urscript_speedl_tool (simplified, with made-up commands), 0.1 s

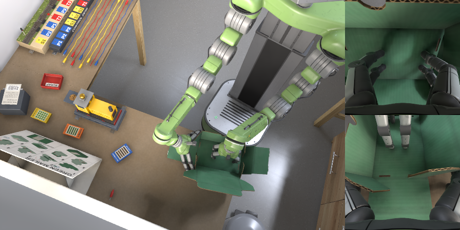R 146 1445 398, 66 74 -13, -20 2 -98, 126, tips 18 -101 127, 18 101 129, -18 103 128, -18 -102 128. L 279 1444 380, 0 100 0, 98 0 -21, 78, tips 18 47 147, 18 -47 146, -18 -47 146, -18 47 147. Base. Camera 2281, 2 92 38, 100 -2 0

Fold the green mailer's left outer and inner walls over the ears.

right: speedl(in_tool([0.003, -0.036, 0.009, -0.08, 0.27, -0.02]), a=5)
right: rq_move(0)
right: set_thumb([-0.003, -0.010, 0.001])
right: set_index([0.000, 0.000, 0.000])
right: set_middle([0.000, 0.000, 0.000])
right: set_ring([0.000, 0.000, 0.000])
left: speedl(in_tool([0.000, 0.000, 0.000, 0.00, 0.00, 0.00]), a=5)
left: rq_move(91)
left: set_thumb([0.000, 0.000, 0.000])
left: set_index([0.000, 0.000, 0.000])
left: set_middle([0.000, 0.000, 0.000])
left: set_ring([0.000, 0.000, 0.000])
set_base([0.000, 0.000, 0.00])
